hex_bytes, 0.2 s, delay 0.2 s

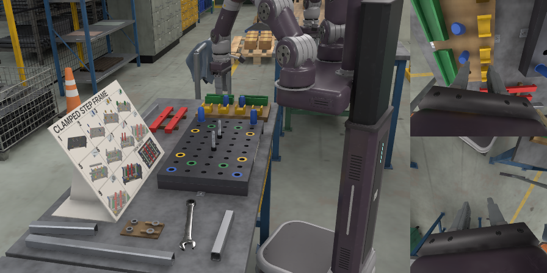R 455 464 1944, 0 100 0, -99 0 -13, 40. L 50 550 1719, 1 100 -1, -47 -1 -89, 40. Base. Camera 643, -1 40 91, 100 3 0

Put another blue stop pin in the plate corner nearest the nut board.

80080080080080080093480079181A80080080092E800800800
